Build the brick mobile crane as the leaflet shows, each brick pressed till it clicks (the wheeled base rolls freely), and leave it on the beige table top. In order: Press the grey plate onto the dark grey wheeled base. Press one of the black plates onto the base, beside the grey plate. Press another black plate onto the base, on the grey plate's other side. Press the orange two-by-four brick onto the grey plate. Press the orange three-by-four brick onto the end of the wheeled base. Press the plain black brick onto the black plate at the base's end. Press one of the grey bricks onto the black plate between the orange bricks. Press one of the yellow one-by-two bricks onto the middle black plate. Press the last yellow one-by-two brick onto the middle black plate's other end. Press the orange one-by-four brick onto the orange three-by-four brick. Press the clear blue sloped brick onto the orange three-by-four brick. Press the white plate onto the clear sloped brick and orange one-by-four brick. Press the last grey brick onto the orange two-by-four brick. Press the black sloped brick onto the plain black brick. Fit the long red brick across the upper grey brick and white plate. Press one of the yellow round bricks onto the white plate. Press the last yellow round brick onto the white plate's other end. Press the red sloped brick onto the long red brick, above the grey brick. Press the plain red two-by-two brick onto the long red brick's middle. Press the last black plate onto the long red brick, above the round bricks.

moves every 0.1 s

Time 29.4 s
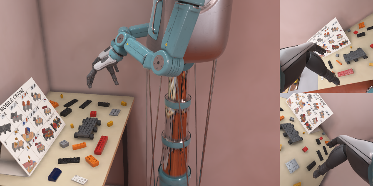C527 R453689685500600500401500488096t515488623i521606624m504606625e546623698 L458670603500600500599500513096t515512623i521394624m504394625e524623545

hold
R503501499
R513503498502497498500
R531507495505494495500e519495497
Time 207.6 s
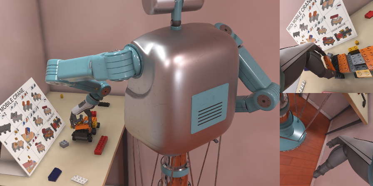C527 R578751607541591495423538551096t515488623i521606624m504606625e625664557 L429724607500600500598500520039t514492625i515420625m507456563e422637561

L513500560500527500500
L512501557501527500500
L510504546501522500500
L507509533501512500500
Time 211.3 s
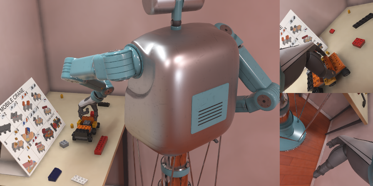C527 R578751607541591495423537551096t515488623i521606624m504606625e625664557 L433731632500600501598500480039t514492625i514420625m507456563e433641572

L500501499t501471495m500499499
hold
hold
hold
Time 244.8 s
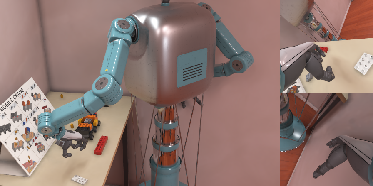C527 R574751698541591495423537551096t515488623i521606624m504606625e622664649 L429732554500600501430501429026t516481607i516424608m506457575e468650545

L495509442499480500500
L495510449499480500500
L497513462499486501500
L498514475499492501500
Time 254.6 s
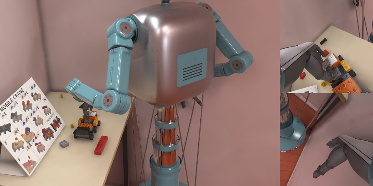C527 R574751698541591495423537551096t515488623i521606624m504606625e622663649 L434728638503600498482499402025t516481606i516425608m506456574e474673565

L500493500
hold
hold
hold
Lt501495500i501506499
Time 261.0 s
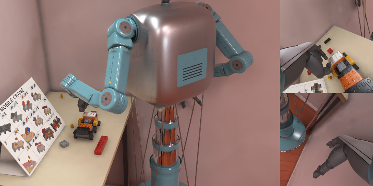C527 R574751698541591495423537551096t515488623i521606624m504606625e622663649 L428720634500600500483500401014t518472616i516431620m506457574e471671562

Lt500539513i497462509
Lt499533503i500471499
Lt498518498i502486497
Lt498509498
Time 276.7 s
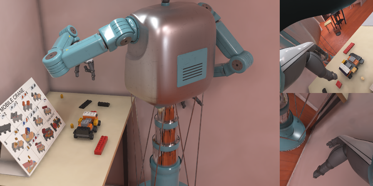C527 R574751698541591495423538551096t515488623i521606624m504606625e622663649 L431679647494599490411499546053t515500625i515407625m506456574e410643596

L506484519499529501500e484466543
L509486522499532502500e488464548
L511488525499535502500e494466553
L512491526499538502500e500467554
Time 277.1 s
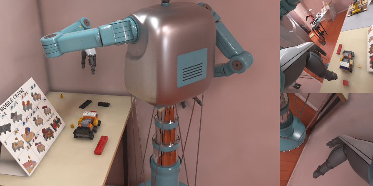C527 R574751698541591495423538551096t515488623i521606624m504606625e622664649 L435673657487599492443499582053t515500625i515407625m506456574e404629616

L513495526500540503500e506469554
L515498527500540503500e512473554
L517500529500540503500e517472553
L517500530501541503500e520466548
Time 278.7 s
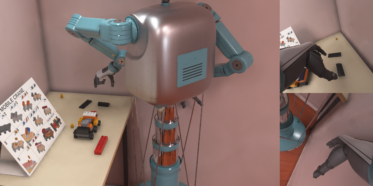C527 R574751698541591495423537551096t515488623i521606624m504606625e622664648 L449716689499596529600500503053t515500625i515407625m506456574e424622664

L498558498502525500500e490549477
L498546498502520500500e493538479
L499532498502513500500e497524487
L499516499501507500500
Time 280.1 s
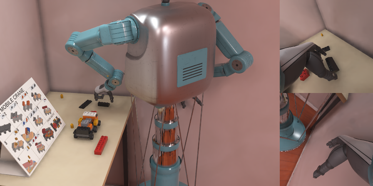C527 R574751698541591495423537551096t515488623i521606624m504606625e622663648 L447739694507595531597500477053t515500625i515407625m506456574e423641655

L497517507
L499515502500500500500
L500509500
hold
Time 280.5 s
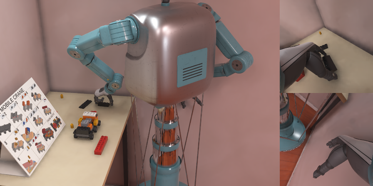C527 R574751698541591495423537551096t515488623i521606624m504606625e622664648 L447744695507595531597500477053t515500625i515407625m506456574e425646655

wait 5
Lt500496500i500504500
hold
Lt500496500i500504500
Lt500496500i500504500
Lt500496500i500505500
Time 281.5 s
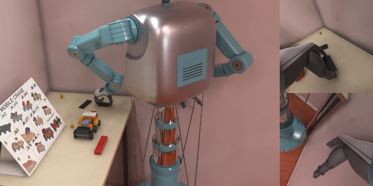C527 R574751698541591495423537551096t515488623i521606624m504606625e622664648 L447744695507595531597500477045t515495625i515413625m506456574e425646655

Lt500496500
Lt500496500i500505500
Li500505500
hold
Lt501486499i501514499m500500497
Lt502475497i502524496
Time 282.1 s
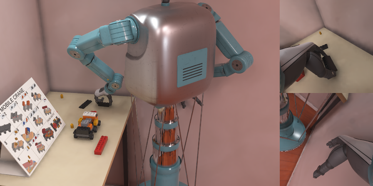C527 R574751698541591495423537551096t515488623i521606624m504606625e622664648 L447744695507595531597500477040t515492624i515418625m506456574e425646655

Lt502472496i503526495m500500497
L499494498t502470495i503529494m500500497
L499483495m500500497
L498477489500492500500m500500497
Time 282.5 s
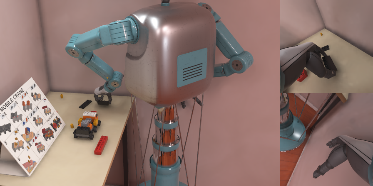C527 R574751698541591495423537551096t515488623i521606624m504606625e622664648 L446739694507595531598500478038t515490624i515418625m506456569e423643654

L497478483500478500500m500500497
L495481476500467500500
L495482470500462500500m500500497
L494481467500460500500e496507490
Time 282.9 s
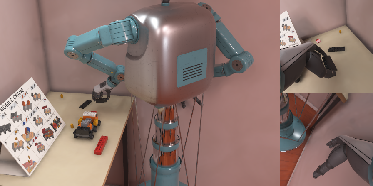C527 R574751698541591495423537551096t515488623i521606624m504606625e622664648 L444731683493595531597500525038t515490624i515418625m506456566e421644651

L494481466500459500500m500500497
L493481465499459500500
L493481465499459500500e491498489
L492481466500459500500m500499499e490486495
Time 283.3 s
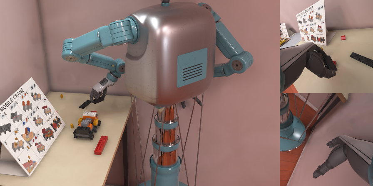C527 R574751698541591495423537551096t515488623i521606624m504606625e622664648 L441723668477595522567499574038t515490624i515418625m507456564e418646645

L492481467500459500500e488479496
L492482467499459500500e485482487
L492485466499458500500e483489476
L491490465500458500500
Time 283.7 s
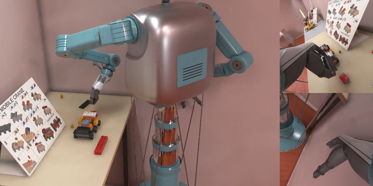C527 R574751698541591495423537551096t515488623i521606624m504606625e622664648 L439716655470595508522499597039t515490624i515418625m506455563e413639639

L491496464500459499500
L490500463499459499500
L489503463499459500500
L489504462500460500500
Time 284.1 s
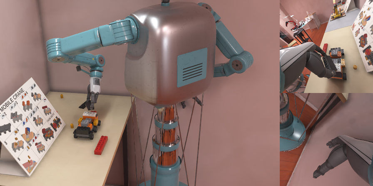C527 R574751698541591495423537551096t515488623i521606624m504606625e622664648 L435715639471595489464500593039t515490625i515418625m506455563e407637621

L489505462500460500500
L489505462500460500500
L489505462500460499500
L489505464500460499500
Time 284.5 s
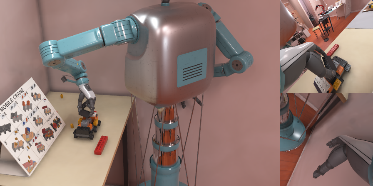C527 R574751698541591495423537551096t515488623i521606624m504606625e622664648 L431718621484595474415500552039t515490625i515418625m506455563e406632598

L490505469500462500500
L492508475500470500500
L494512481500483500500
L496511489500493500500
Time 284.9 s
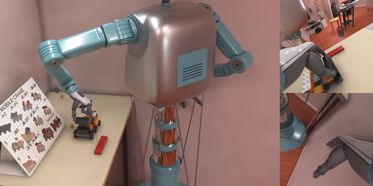C527 R574751698541591495423537551096t515488623i521606624m504606625e622664648 L429722611494595470402500518039t515490625i515418625m506455563e409627584

L498506495
hold
L501500500
hold
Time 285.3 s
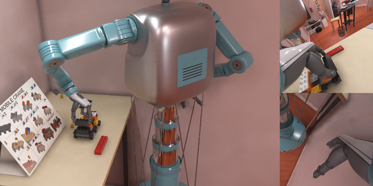C527 R574751698541591495423537551096t515488623i521606624m504606625e622664648 L429722610495595470402500517039t515490625i515418625m506455563e409628583

hold
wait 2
L501502500500499500500
L502504501
L501508501
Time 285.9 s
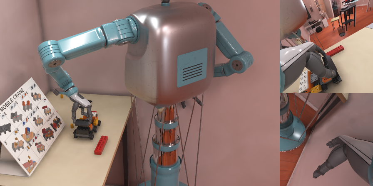C527 R574751698541591495423537551096t515488623i521606624m504606625e622664648 L429723610495595470401500517039t515490625i515418625m506455563e409628584

L500511501
L500510500
L500508500
L500505501
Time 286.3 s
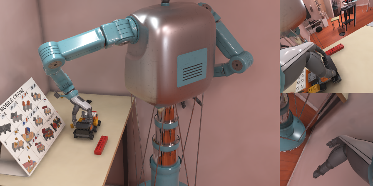C527 R574751698541591495423537551096t515488623i521606624m504606625e622664648 L429727610495595470401500517039t515490625i515418625m506455563e409630586

L500503501
L501501501
L501501501
hold
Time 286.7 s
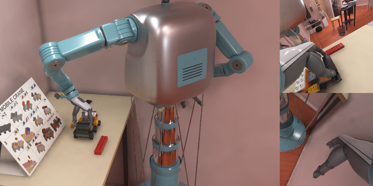C527 R574751698541591495423537551096t515488623i521606624m504606625e622664648 L430728611495595470401500517039t515490625i515418625m506455563e409631587

L500500501
hold
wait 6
L500500500498500500500
L499500500497499500500
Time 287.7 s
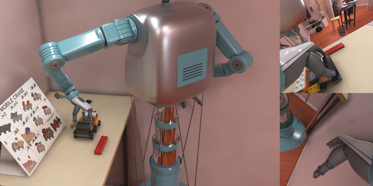C527 R574751698541591495423537551096t515488623i521606624m504606625e622664648 L430728611495595470401500517039t515490625i515418625m506455563e409631587

hold
L500501501
hold
hold
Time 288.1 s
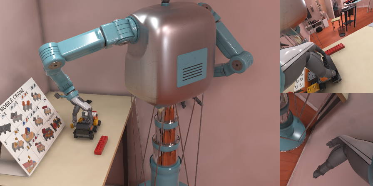C527 R574751698541591495423537551096t515488623i521606624m504606625e622664648 L430728611495594467401500516039t515490625i515418625m506455563e409632588

L500501500
L500502500
L499505500
L498508500
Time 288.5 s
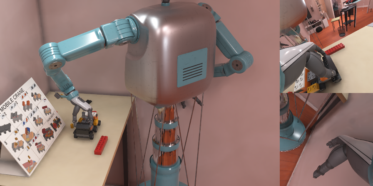C527 R574751698541591495423537551096t515488623i521606624m504606625e622664648 L430728611495594467401500516038t515490625i515418625m506455563e409632588

L499506500
L499503499
L499503499500500500500
hold
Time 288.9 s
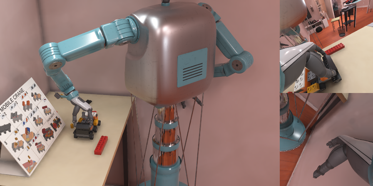C527 R574751698541591495423537551096t515488623i521606624m504606625e622664648 L430728611495594467401500516038t516490624i516418625m506455563e409632588

hold
hold
hold
hold
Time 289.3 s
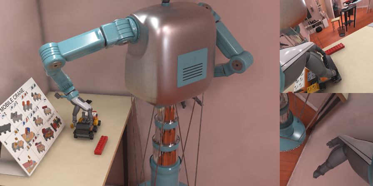C527 R575751698541591495423537551096t515488623i521606624m504606625e622664648 L430729611495594467401500516038t516490624i516418625m506455563e409632588

hold
L500500500
L500497500
L499496500
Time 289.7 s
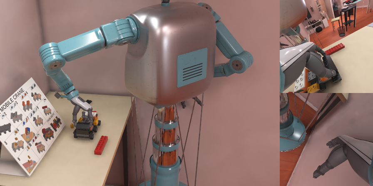C527 R574751698541591495423537551096t515488623i521606624m504606625e622664648 L430728611495594467401500516038t516490624i515418625m506455563e409632588

L499496500500501499500
hold
L500500500
L500502500
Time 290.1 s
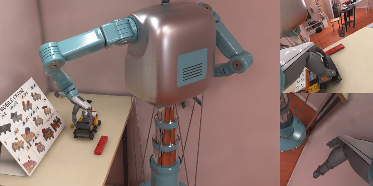C527 R574751698541591495423537551096t515488623i521606624m504606625e622664648 L429727611495594467401501517038t516490624i515418625m506455563e409631588

L500502500
L500502500
hold
L500501500
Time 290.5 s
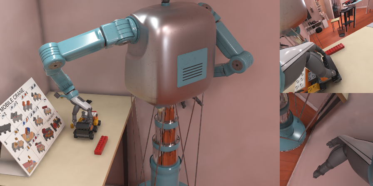C527 R574751698541591495423537551096t515488623i521606624m504606625e622664648 L429728611495594467401501517038t516490624i515418625m506455563e409632588

hold
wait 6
L501500500501501501500
hold
L501501500
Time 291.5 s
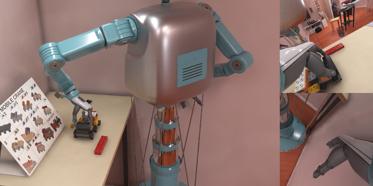C527 R574751698541591495423537551096t515488623i521606624m504606625e622664648 L430728612494595468402500518038t516490624i515418625m506455563e409632588

hold
L500501500
L500501500
hold
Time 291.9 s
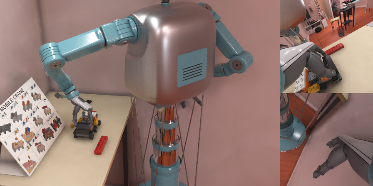C527 R574751698541591495423537551096t515488623i521606624m504606625e622664648 L430728612494595468402500518038t516490624i515418625m506455563e409632588

L500501500
L499501500
L500501500
L501501500
